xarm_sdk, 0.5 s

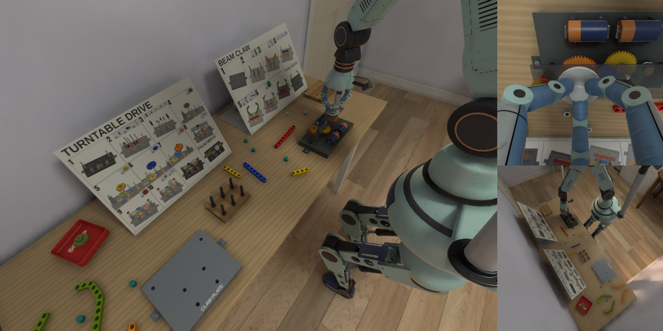R 332 -163 823, 0 0 -100, 54 84 0, 15, tips 0 -16 146, 12 7 146, -13 8 145. Base. Camera 108 572 1355, 44 -48 -76, -79 -62 -6
arm.set_servo_cartesian([332.1, -163.0, 822.8, 179.9, 0.0, 147.6])
arm.set_gripper_position(88)
arm.move_thumb(0.0, -16.2, 145.5)
arm.move_index(12.4, 7.0, 145.7)
arm.move_middle(-13.3, 7.9, 145.3)
base.move(0.0, 0.0, 0.0)

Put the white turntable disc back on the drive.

arm.set_servo_cartesian([332.2, -163.1, 811.0, 179.9, 0.0, 147.6])
arm.set_gripper_position(1)
arm.move_thumb(0.0, 5.1, 133.4)
arm.move_index(-14.7, -8.0, 125.5)
arm.move_middle(12.0, -7.4, 126.7)
base.move(0.0, 0.1, 0.0)
